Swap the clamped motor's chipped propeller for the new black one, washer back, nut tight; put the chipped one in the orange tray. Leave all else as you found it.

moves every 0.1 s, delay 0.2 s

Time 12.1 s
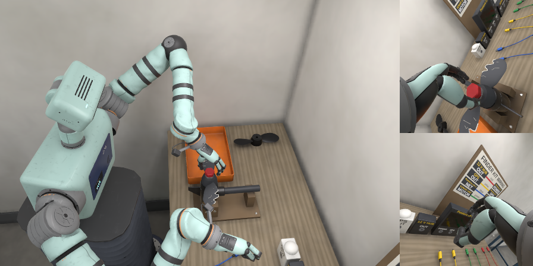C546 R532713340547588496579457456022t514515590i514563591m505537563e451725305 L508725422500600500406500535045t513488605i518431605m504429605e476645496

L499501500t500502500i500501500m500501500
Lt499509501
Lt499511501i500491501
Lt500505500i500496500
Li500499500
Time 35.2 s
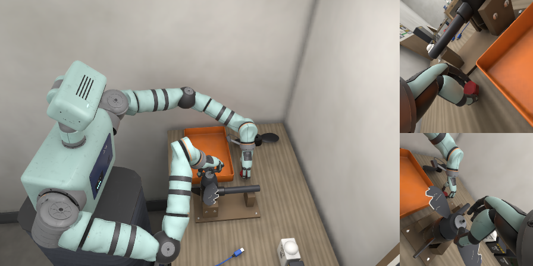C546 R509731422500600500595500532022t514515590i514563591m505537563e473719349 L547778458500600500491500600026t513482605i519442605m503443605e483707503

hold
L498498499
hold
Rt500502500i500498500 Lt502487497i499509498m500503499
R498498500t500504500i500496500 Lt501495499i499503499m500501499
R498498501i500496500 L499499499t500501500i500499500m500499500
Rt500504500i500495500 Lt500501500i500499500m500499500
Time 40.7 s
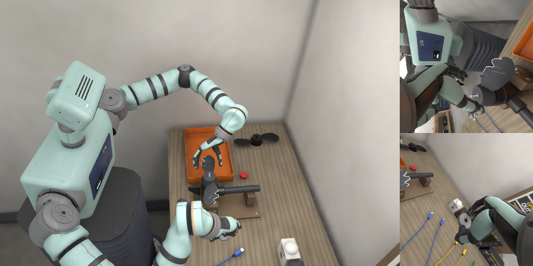C546 R516706351500600500595500532016t514520591i515558592m506538553e458713305 L507727428504588453600500508073t513503605i518419606m504418605e485683505

L499510494
R498498500 L498508496
L498504498
L499500499
hold
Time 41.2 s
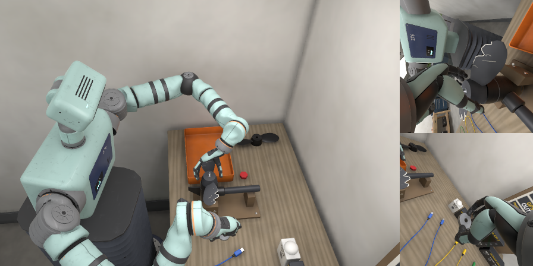C546 R516706351500600500595500532016t514520591i515558592m506538553e458713305 L507735424503588453600500507073t513503605i518419606m504418605e487688501

hold
L500498501t500498500i500502500m500503500
L501498502t500493500i500507500m500508500
Lt500489500i500511500m500512500
Lt500490500i500510500m500512500
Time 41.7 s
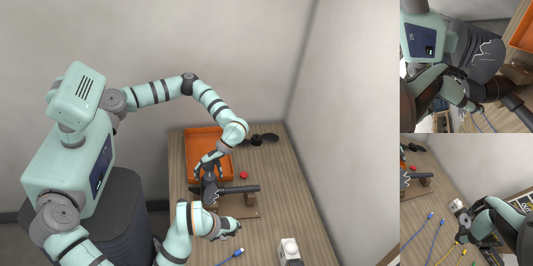C546 R516706351500600500595500532016t514520591i515558592m506538553e458713305 L508736423503588453600500507070t513502605i518420606m504420605e487688500

Lt500490500i500509500m500505500
Rt502512496 Lt500501500i500500499m500501500
Lt500494499i500504499m500503499
Lt501484498i499510499m500506498
Lt501478497i499515499m500508498
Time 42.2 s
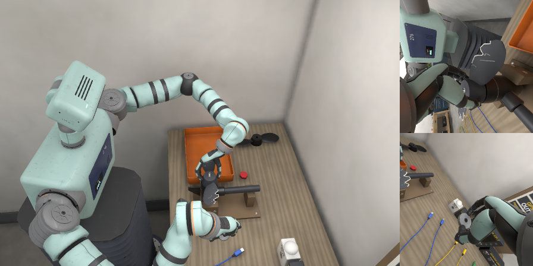C546 R516706351500600500595500532016t514520591i515558592m506538553e458713305 L508736424503588453600500507051t513493605i518429605m504430606e487688501

hold
Lt501476495i500519497m500513498
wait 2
L499498500
L500492500
L500484500
L499480500
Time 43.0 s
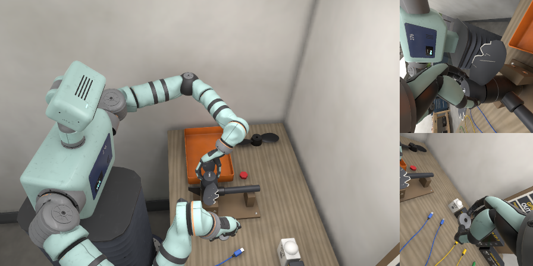C546 R516706351500600500595500532016t515519591i515558592m506538553e458713305 L508736424503588453600500507046t513490605i518431605m503432605e487688501

L499479500
L499479500
L500478500
L499477501
L499475506500501499500i499516498m500510498
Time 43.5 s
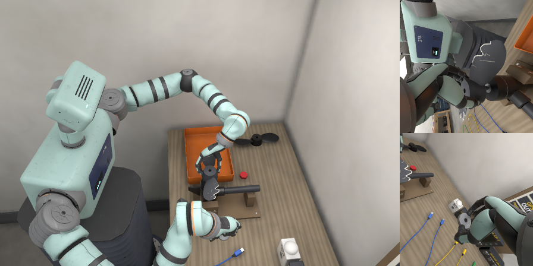C546 R516706351500600500595500532016t515519591i515558592m506538553e458713305 L508726424503588453600500507046t513490605i518432605m503432605e487683501

L498478522500504500500
L498482538500506500500
L498489548500506500500t501477496i499515498
L498495552500506500500
L499499553500507500500
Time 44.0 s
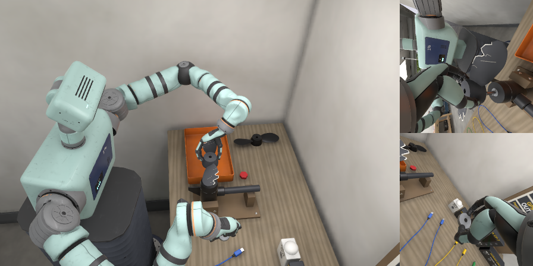C546 R516707351500600500595500532016t515519591i515558592m506538553e458713305 L508715432502588453600500503046t513490604i518432605m503432605e483676506

L499500552500507501500
L498504551501506501500
L498511549501506500500
L498521545501507500500
L499530540501507500500
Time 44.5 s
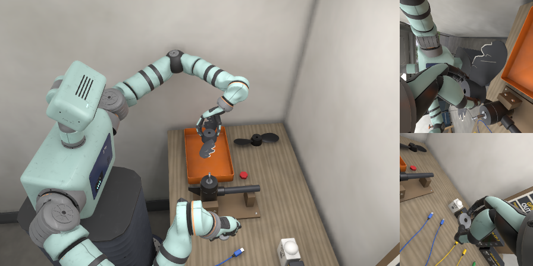C546 R516706351500600500595500532016t515519591i515558592m506538553e458713305 L508715461496588452600500491046t513491605i518432605m503433605e473673518

L499538531501507500500
L499545523501507500500
L499548516501507500500
L499549511501506499500
L499548509501506499500
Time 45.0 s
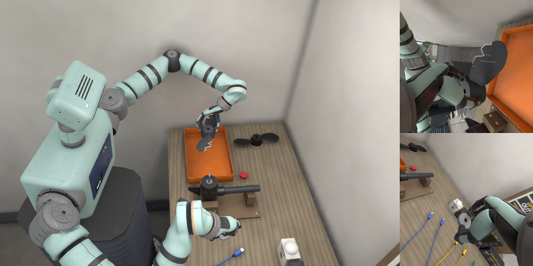C546 R516706351500600500595500532016t515519591i515558592m506538553e458713305 L508734480490588453598500479046t513491605i518432605m503433605e471677522

L499546509501506499500
L499537508501505499500
L498525505500503499500
L498512502
hold
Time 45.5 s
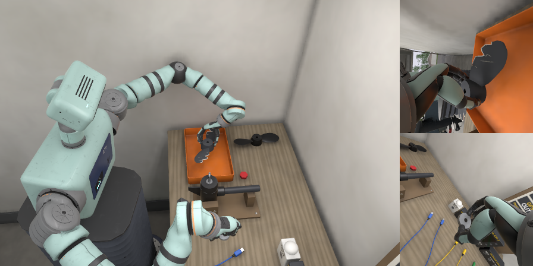C546 R516706351500600500595500532016t515519591i515558592m506538553e458713305 L508759486485588455595500468046t513491605i518432605m503433605e475688519

L499498500501500500500
hold
hold
L499510500501500499500
L499522500502500498500
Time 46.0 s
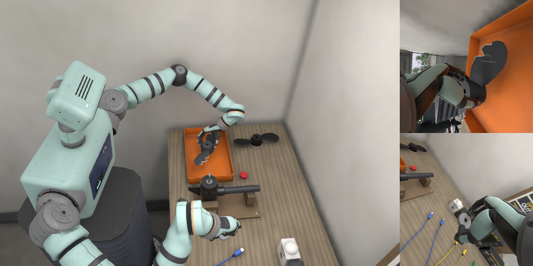C546 R516706351500600500595500532016t515519591i515558592m506538553e458713305 L508763487484588456594500467046t513491605i518432605m503433605e475690519

L499525500
L499524500501500499500
L499518500t500476496m501509498
L499511500
L498505500
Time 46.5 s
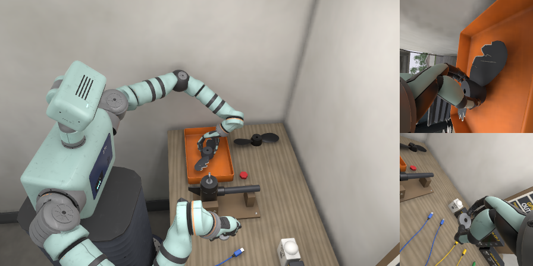C546 R516706351500600500595500532016t515519591i515558592m506538553e458713305 L508774487485589457594499467046t513491605i518432605m503433605e477697516

Lt501475495
hold
hold
L499500499t501480497i500512498m501507498
Lt500493500i500504500m500503500
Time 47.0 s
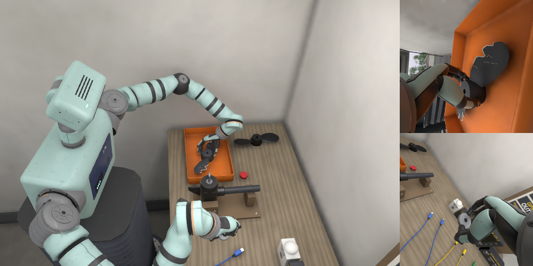C546 R516706351500600500595500532016t515519591i515558592m506538553e458713305 L508778487486590458594499467046t512491605i518432605m503433605e477699516

Lt500501500i500499500m500499500
L499499500t500501500i500499500m500499500
L499498500t500501500i500498500m500498500
L500496501t500502500i500498500m500498500
L501488504t500505500i500494500m500494500
L501480508t501509500i500490500m500490500
